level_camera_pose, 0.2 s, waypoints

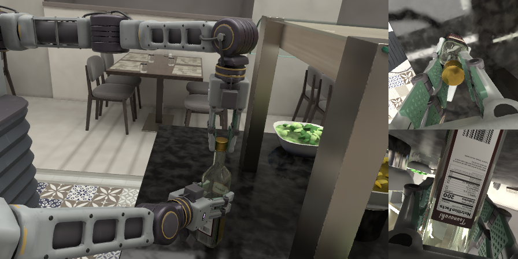R 87 452 640, 57 25 78, -81 0 59, 61. L 86 293 638, 0 100 -1, 100 0 -1, 29. Camera 1451, 3 39 92, 100 -8 0
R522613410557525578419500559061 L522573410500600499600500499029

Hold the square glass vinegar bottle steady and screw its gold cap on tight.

R522613410556526579419500558051 L522574410500600499600500494020
